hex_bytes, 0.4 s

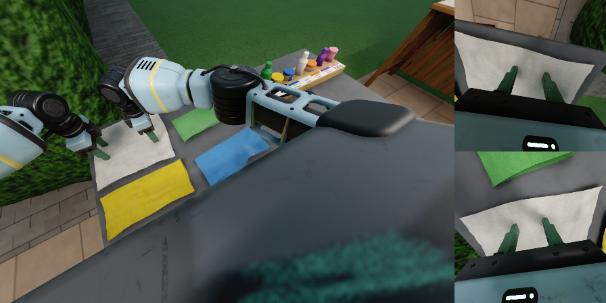R -281 467 337, 0 100 0, 48 0 -87, 49. L -435 466 265, 1 100 0, -48 0 88, 51. Base. Head -31 61. Camera 1284, 0 87 49, 100 0 0

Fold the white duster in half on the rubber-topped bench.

8007FF8258008008008EB7FD804826800800800893800800800800800
